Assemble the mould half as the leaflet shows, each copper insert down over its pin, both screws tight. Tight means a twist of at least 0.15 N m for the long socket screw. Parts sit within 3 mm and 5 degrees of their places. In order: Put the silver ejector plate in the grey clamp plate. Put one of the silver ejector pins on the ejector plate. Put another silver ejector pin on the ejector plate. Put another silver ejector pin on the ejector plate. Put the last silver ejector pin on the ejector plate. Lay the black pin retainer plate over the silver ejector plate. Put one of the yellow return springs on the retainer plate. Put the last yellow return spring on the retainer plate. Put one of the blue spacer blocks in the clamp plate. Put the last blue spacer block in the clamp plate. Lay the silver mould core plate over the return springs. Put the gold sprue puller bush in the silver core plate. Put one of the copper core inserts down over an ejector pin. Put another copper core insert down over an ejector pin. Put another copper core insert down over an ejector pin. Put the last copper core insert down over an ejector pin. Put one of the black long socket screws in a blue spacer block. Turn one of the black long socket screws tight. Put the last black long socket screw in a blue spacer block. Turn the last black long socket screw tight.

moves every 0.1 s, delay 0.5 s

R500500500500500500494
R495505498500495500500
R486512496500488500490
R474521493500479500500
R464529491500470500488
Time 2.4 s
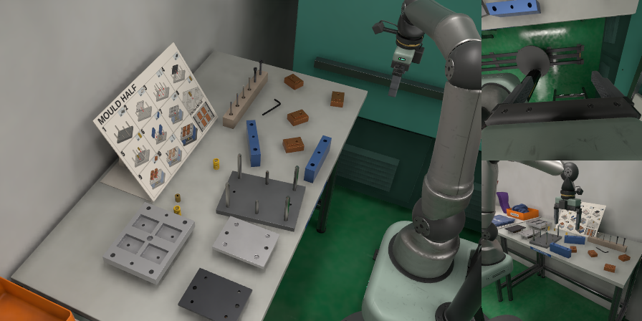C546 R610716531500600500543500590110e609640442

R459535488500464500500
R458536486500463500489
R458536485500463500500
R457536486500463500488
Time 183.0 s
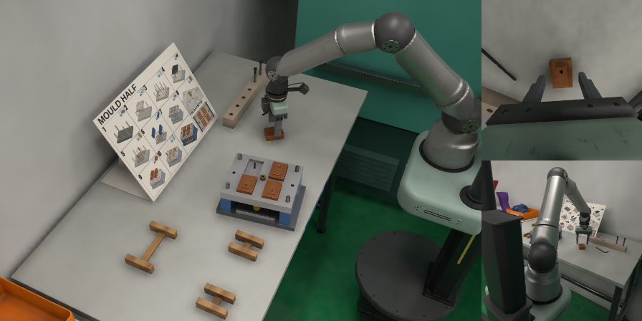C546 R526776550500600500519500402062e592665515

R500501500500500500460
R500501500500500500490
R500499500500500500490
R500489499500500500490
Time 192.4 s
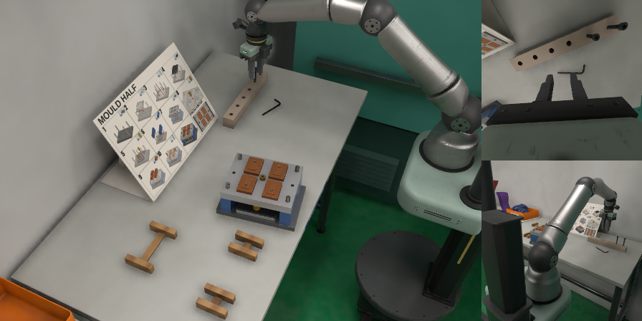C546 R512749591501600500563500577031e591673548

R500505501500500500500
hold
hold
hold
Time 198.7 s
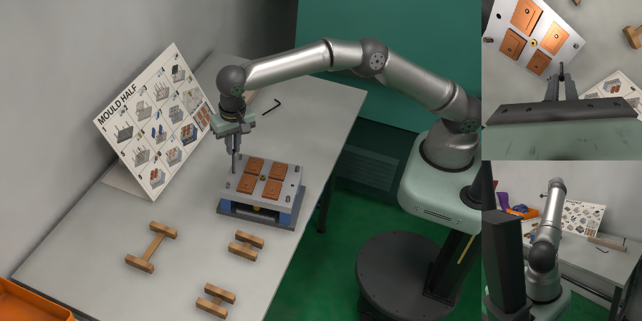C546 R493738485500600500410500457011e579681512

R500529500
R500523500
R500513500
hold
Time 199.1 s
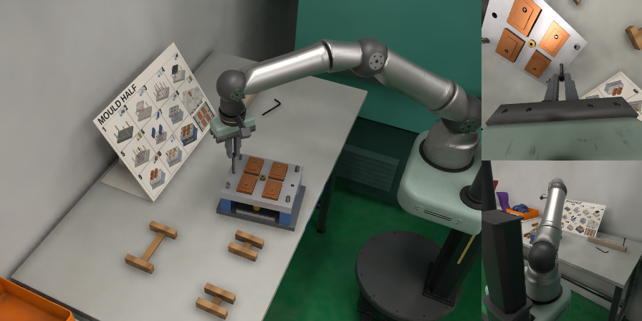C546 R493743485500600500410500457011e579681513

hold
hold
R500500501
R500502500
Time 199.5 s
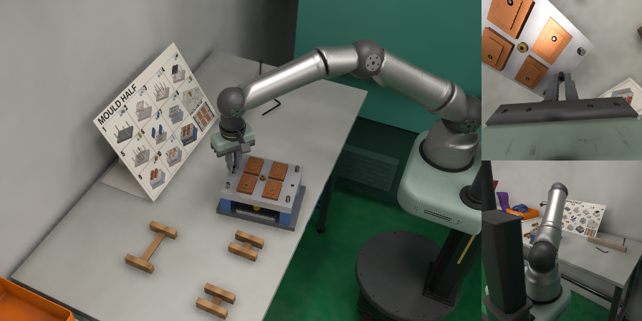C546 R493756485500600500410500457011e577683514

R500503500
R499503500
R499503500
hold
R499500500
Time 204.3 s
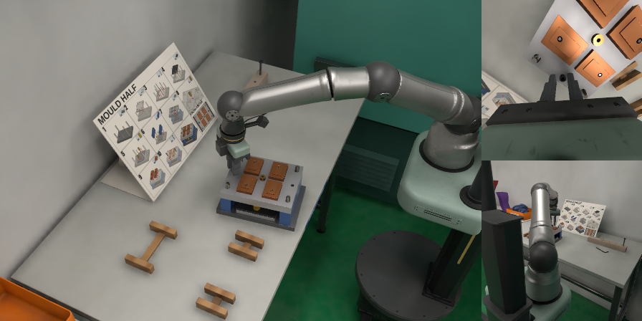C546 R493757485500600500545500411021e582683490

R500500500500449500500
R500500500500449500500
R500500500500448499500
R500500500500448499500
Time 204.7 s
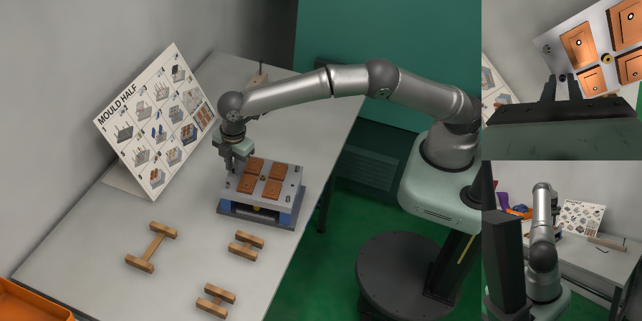C546 R493757485500600500589500455021e581682494

R500500500499448500500
R500500500499448500500
R500500500500448500500
R500500500500448500500
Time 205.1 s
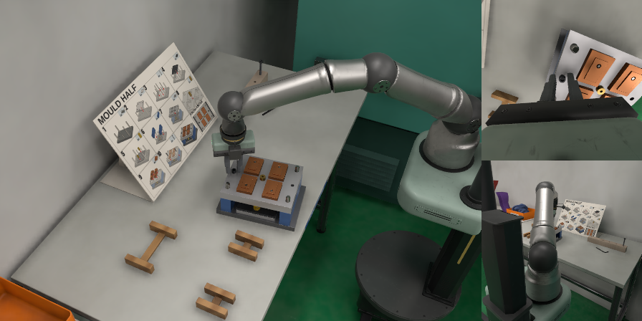C546 R493757485500600501597500522021e581681497

R500500500500448500500
R500500500500448500500
R500500499500448500500
R500500500500449500500
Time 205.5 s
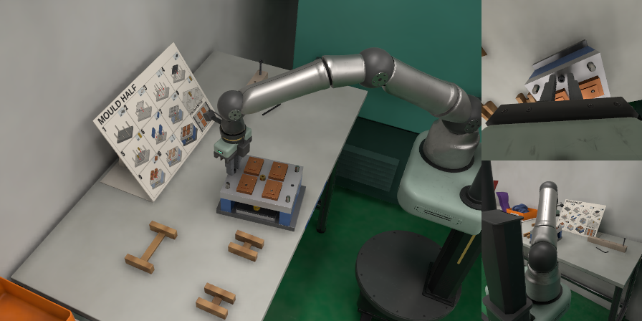C546 R493757485500600500543500590021e580681502

R500500500500449500500
R500500500500448500500
R500500500500448500500
R500500500500448500500
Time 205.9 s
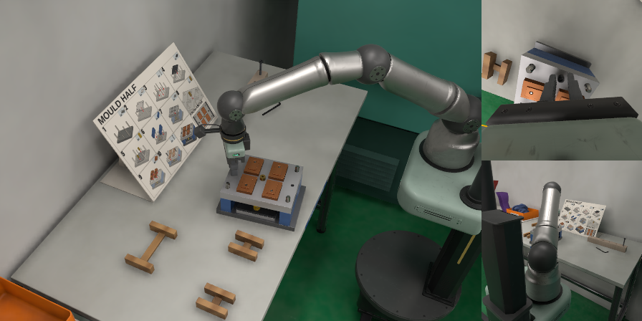C546 R493757485500600500475500597021e579681506

R500500500500448500500
R500500500500448500500
R500500500500448500500
R500500500500448500500
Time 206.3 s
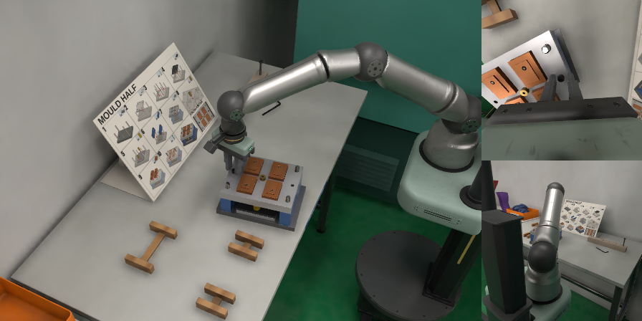C546 R493757485500600500414500550021e578682510

R500500500500449500500
R500500500500448500500
R500500500500452500500
R500501500499470500500
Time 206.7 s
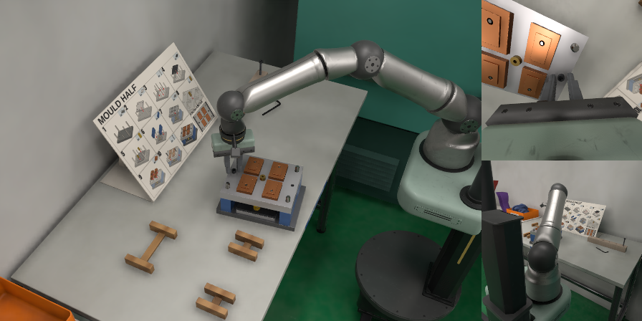C546 R493757485501600500407501464021e577684514

hold
R500500500500499500500
R500500499500500500479
hold
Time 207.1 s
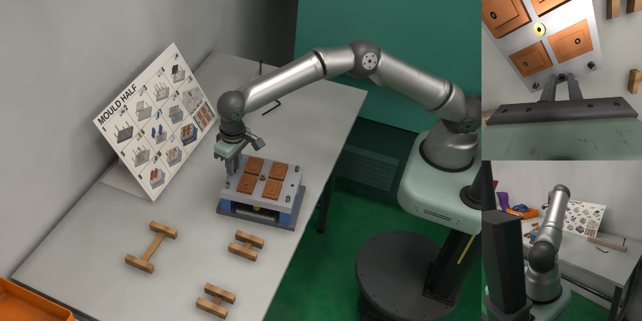C546 R493757485500600500452501412021e576685517

hold
hold
R500500501500504500500
R500500501500522500500
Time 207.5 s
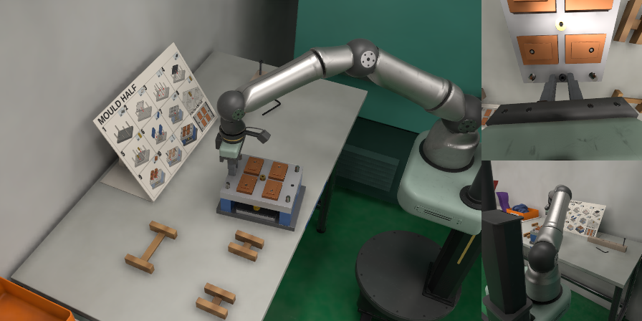C546 R493757485500600500477500403021e576686518

R500500501501542500500
R500500501501551500500
R500500500500552500500
R500500500500551500500
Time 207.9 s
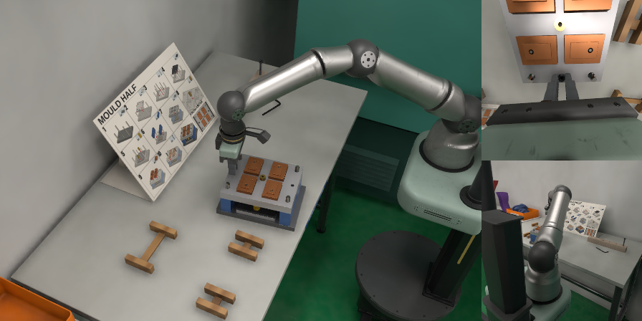C546 R493757485500600500477500403012e576686518

R500500500501551500500
R499500500501552500500
R499500500500552500500
R499500500500552500500
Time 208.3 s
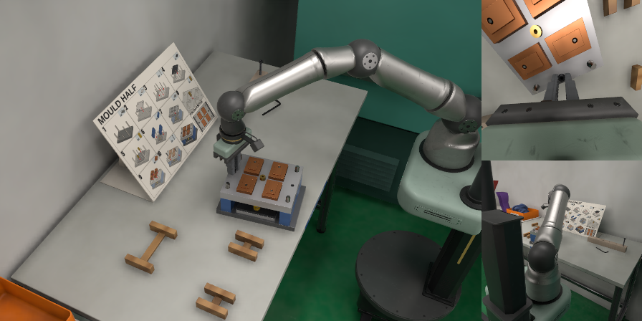C546 R493757485500600500430500428012e577684516

R499500500500552500500
R498500500500552501500
R498500500500552501500
R498500500500552500500
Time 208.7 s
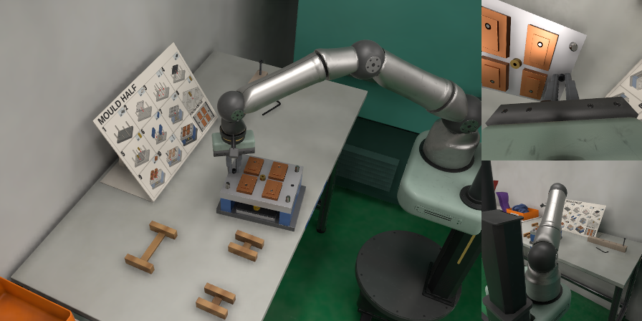C546 R493757485501600500400501499012e578683512

R498500500501552500500
R498500501501552501500
R498500501500552501500
R498500501500552501500
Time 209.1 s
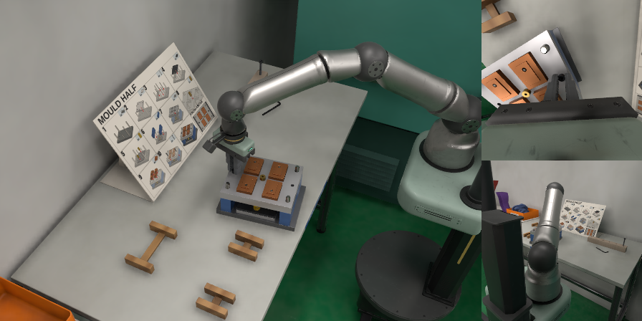C546 R493757485501600500437501577012e579681507

R498500501501552500500
R498500501501552500500
R499500501501552500500
R499500501501552501500
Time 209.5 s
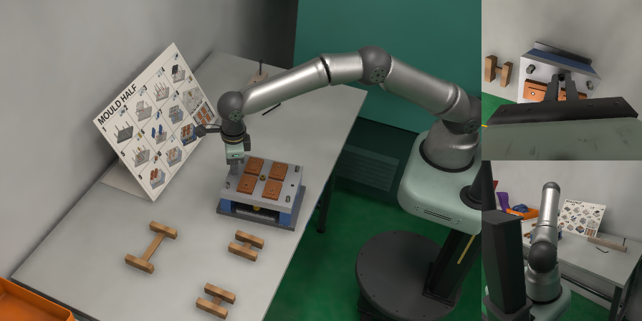C546 R493757485501600500511500599012e580681503

R499500501501552501500
R499500501500551500500
R499500501500551500500
R499500501501552500500
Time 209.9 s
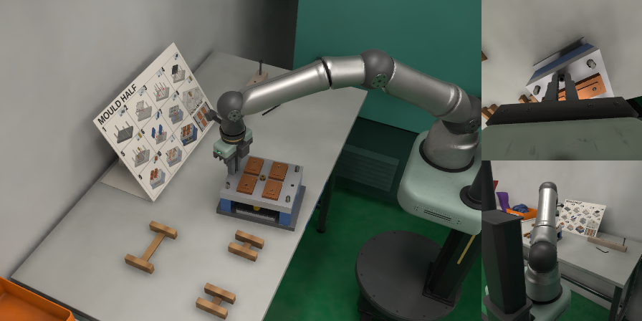C546 R493757485501600500572500569011e580682500

R499500501501552500500
R499500501501552500500
R499500501501548500500
R499500501501530500500
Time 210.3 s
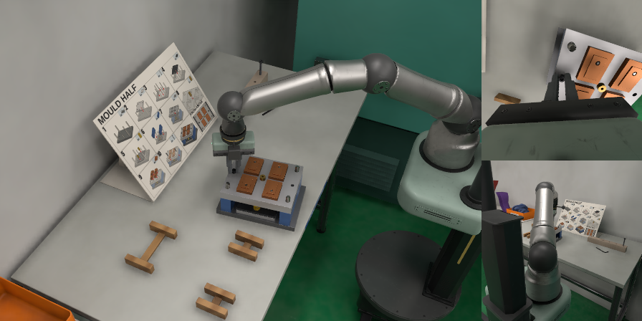C546 R493757485501600499599499487011e581682495

hold
R499500501500501501500
hold
hold
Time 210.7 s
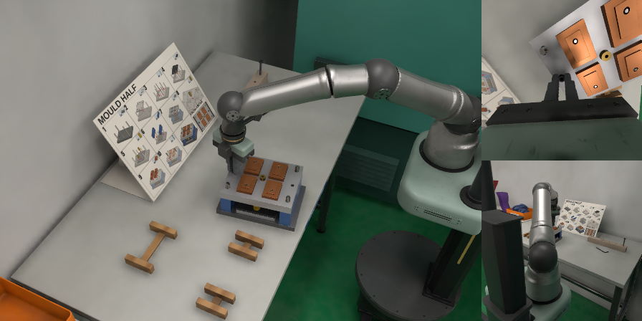C546 R493757485501600500560499420011e582683491

R499500501501500500510
hold
R499500501500499500500
R500500500
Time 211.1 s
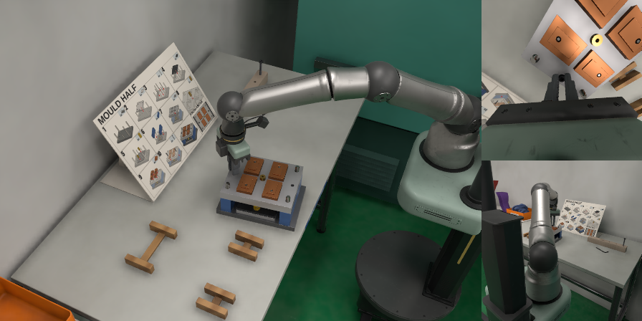C546 R493757485501600500546499411011e582683490

R500500500500496500500
R501500499500478500500
R500500500500458500500
R500500500500449500500
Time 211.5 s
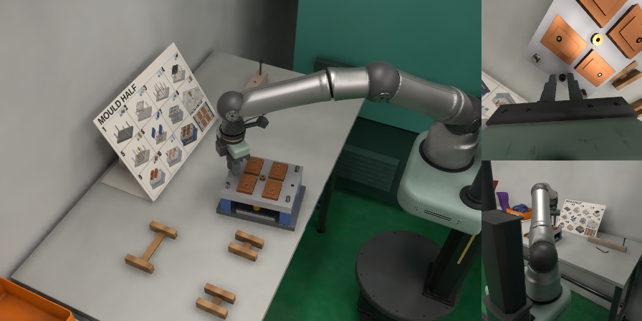C546 R493757485501600500545500411021e582684490

R500500500500448500500
R500500500500448500500
R500500500500449500500
R500500500499448500500
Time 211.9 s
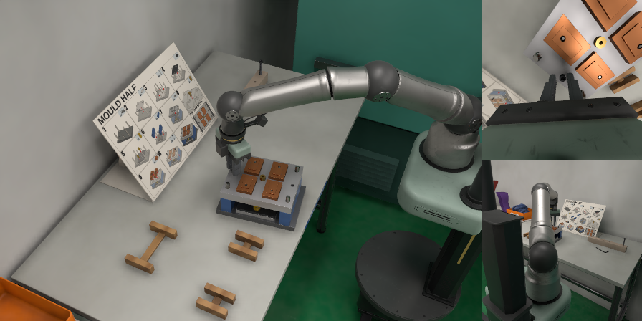C546 R493757485501600500558500418021e582683491

R500500500499448500500
R500500500500448500500
R500500500500448500500
R500500500500448500500
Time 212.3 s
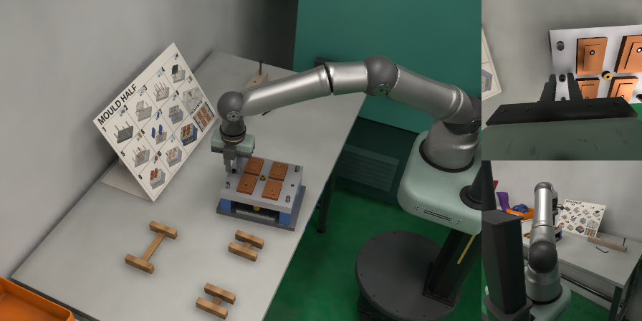C546 R493757485500600501600500493021e581682496

R500500500500451500500
R500500500500463500500
R500500500500476500500
R500500500500482500500
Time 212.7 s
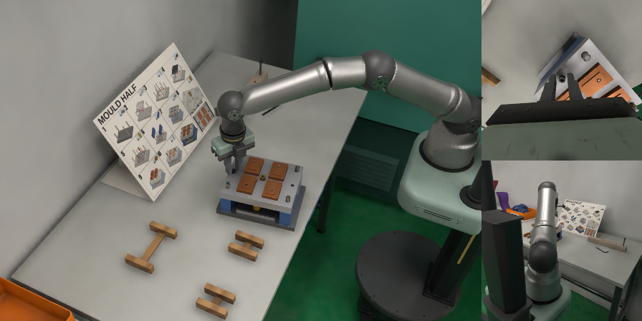C546 R493757485500600500574500567021e580681501

R500500500500483500500
R500500500501483500500
R500501500500481500500
R500501500500469500500
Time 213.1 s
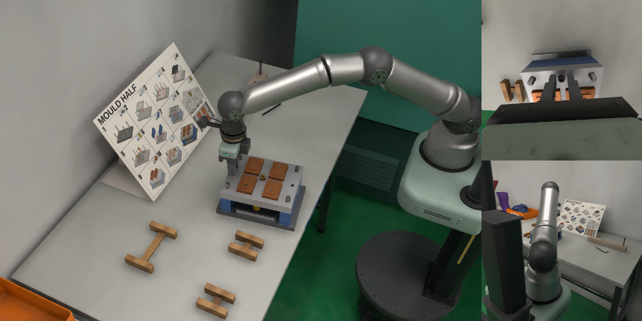C546 R493757485500600500524500597021e580681503

R500500501500455500500
R501500499500449500500
R500500500500448500500
R500500500500448500500
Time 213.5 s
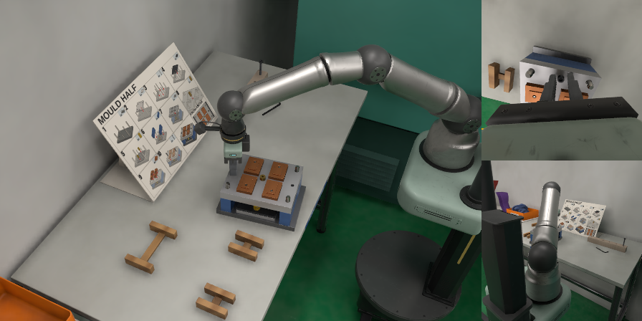C546 R493757485500600500493500600021e579681505

R500500500500448500500
R500500500500448500500
R500500500500448500500
R500500500500448500500
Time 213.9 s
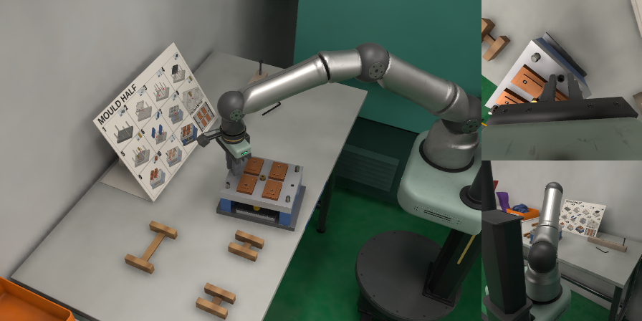C546 R493757485500600500432500573021e579682509

R500500500500449500500
R500500500500449500500
R500500500500448500500
R500500500500448500500
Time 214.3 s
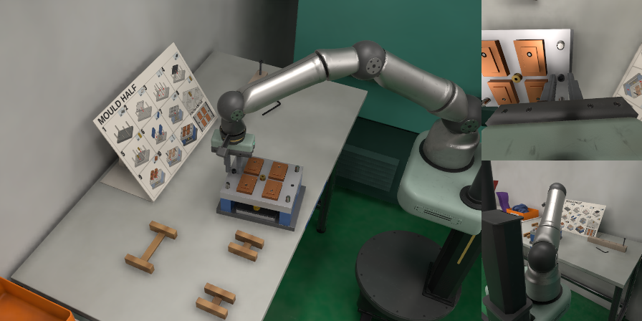C546 R493757485500600500401500512021e578683512

R500500500500452500500
R500500500500470500500
hold
hold
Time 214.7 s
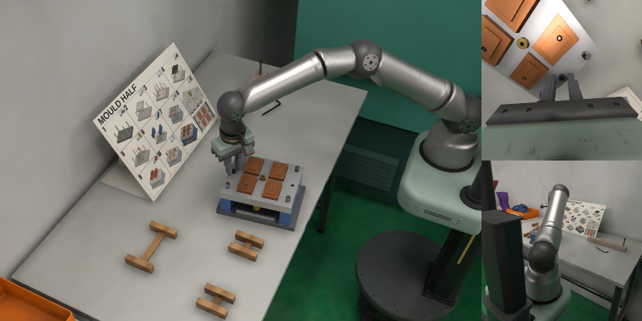C546 R493757485501600500428501431021e576685517

R500500500500500500479
hold
hold
hold
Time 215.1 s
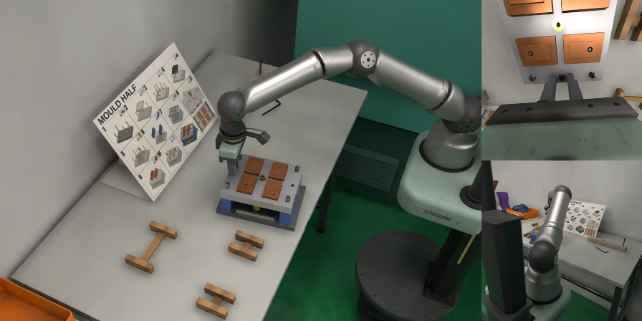C546 R493757485501600500475500403021e576686518

R500500501500504500500
R500500501500522500500
R500500501500542500500
R500500501500551500500
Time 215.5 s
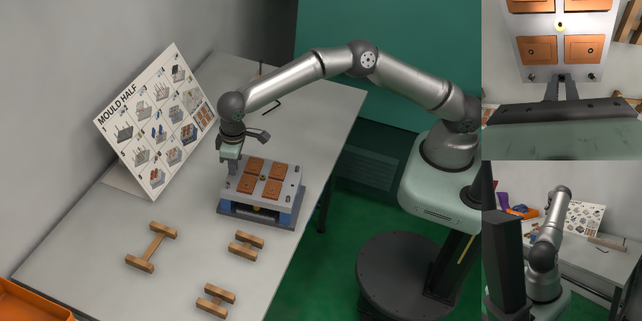C546 R493757485501600500477500403012e576686518

R500500500500552500500
R500500500501552500500
R500500500501552500500
R499500500500552500500
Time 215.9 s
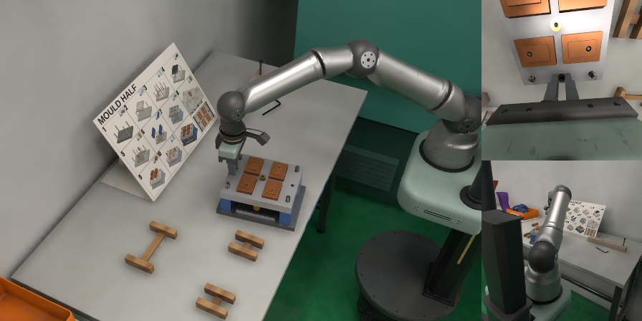C546 R493757485501600500463500407012e576685518

R499500500500552500500
R499500500500552500500
R499500500500552500500
R498500500501552500500
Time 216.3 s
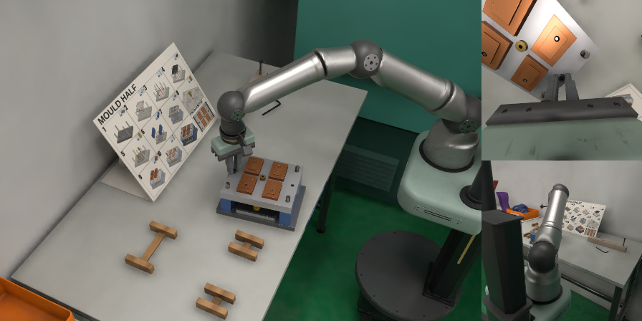C546 R493757485501600500405501470012e577683513

R498500500501552500500
R498500500500552501500
R498500500500552501500
R498500501500552501500
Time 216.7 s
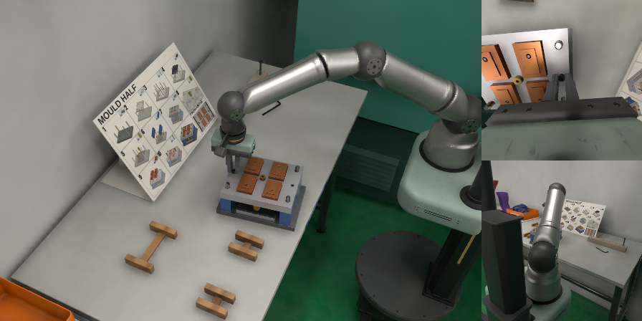C546 R493757485501600500407501538012e578682510

R499500501501552500500
R499500501501552500500
R499500501501552501500
R499500501500552501500
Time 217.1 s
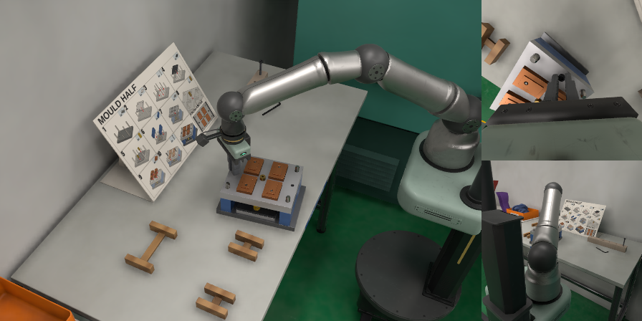C546 R493757485501600500472501596011e579682505

R499500501500549500500
R499499501501537500500
R499499501501524500500
R499499501500519501500
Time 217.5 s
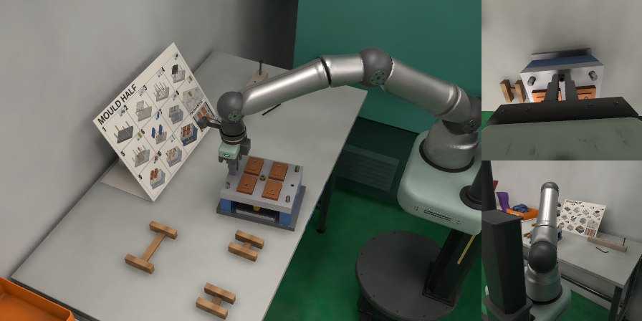C546 R493757485501600500549500587011e580681501

R499499501500517501500
R499499501501517500500
R499499501500519500500
R499499501500531500500
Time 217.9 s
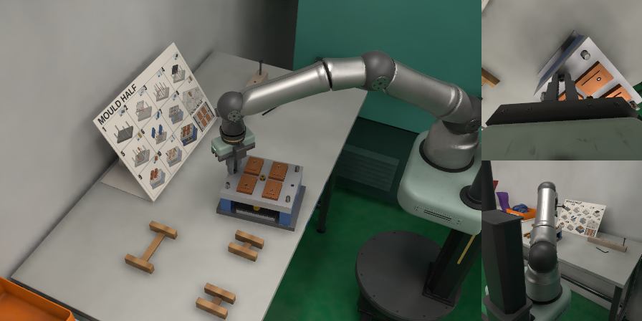C546 R493757485501600500589499545011e581682498

R499500501501542500500
R499499501501536500500
R499499501501524501500
R499499501500518501500
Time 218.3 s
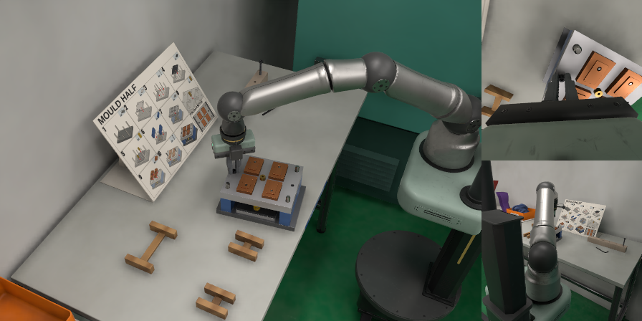C546 R493757485501600500598499518011e581682497

R499499501500517500500
R499499501500517500500
R499499501501520501500
R499499501501532501500
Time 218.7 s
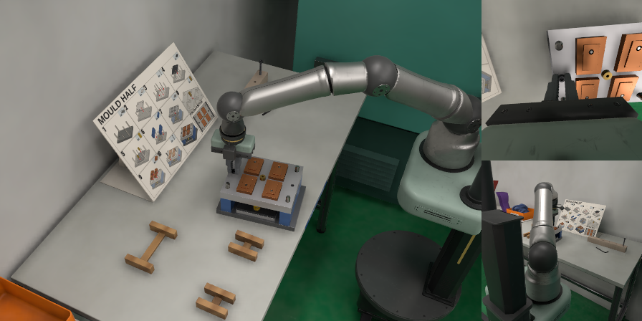C546 R493757485501600500594499467011e581682494

R499499501500541500500
R499499501500528500500
R499499501501510500500
hold
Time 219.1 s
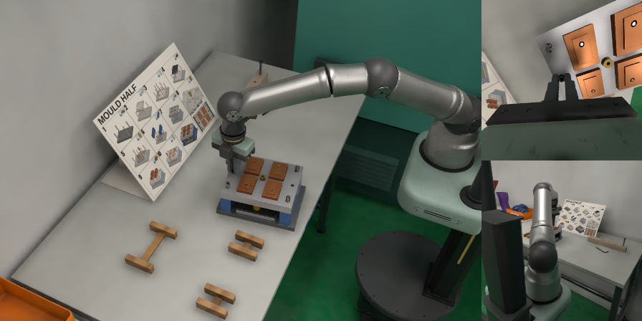C546 R493757485501600500582499443011e581683493

hold
R500500500500500500500
hold
hold
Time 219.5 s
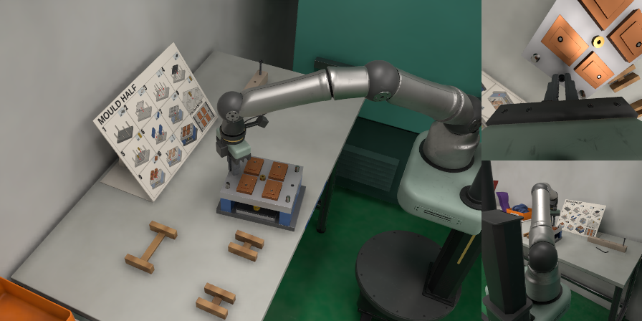C546 R493757485501600500546499411011e582684490

hold
R500500500500500500510
hold
R500500500500498500500
